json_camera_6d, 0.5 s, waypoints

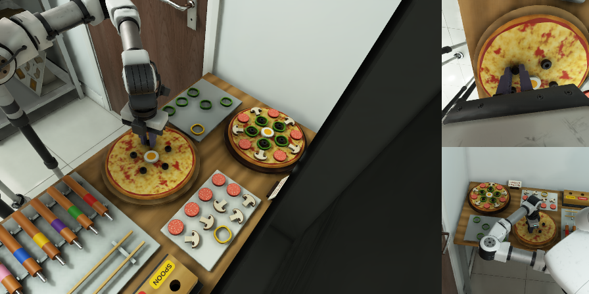R -209 -17 784, -12 61 79, 95 30 -8, 17. Base. Camera 674, 11 -61 -79
{"arm": {"position": [-0.209, -0.017, 0.784], "rotation": [0.282, -0.738, 0.613, 0.952, 0.296, -0.081], "gripper": 0.017}, "base": [0.000, 0.000, 0.000]}

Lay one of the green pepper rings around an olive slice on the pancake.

{"arm": {"position": [-0.208, -0.023, 0.778], "rotation": [0.286, -0.736, 0.613, 0.951, 0.298, -0.086], "gripper": 0.026}, "base": [0.000, 0.000, 0.000]}
